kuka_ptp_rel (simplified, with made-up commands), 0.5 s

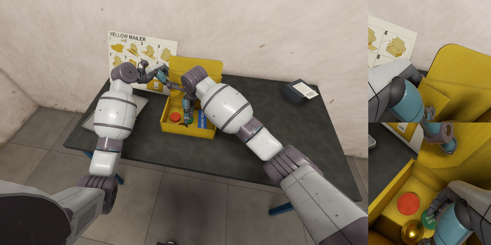R joints 55 10 -56 83 33 -94 50, 639 102 836, -46 0 -89, 89 4 -46, 53, tips 22 22 153, 31 95 154, 6 94 155. L joints 29 13 4 97 51 -71 26, 737 176 966, 6 -79 -61, -99 -11 5, 8, tips 18 -44 151, 28 -71 153, 6 -74 153. Torso joints 549. Base. Head 11 54. Camera 123 14 1518, 57 12 -81, 20 -98 0

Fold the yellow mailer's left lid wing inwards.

R: GRIP(60.9)
R: SET_index({index_x -0.3, index_y -1.3, index_z 1.7})
L: PTP_REL {A1 0.01, A2 -0.03, A3 -0.02, A4 0.01, A5 -0.05, A6 -0.01, A7 0.02}
L: GRIP(65.0)
L: SET_thumb({thumb_x 4.6, thumb_y 35.3, thumb_z 2.0})
L: SET_index({index_x 1.7, index_y -24.0, index_z 1.3})
L: SET_middle({middle_x -0.1, middle_y -21.2, middle_z 1.8})
